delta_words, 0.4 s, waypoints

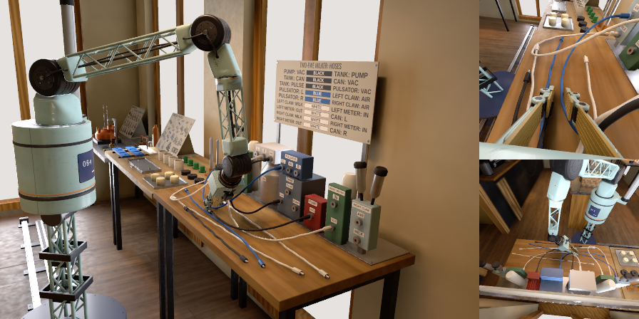R -106 610 1641, -31 71 63, 90 0 44, 28. Base. Camera 639, 1 24 97, 100 -2 0

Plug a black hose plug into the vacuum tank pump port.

R right 0 tipaway 0 open 1 B500500500
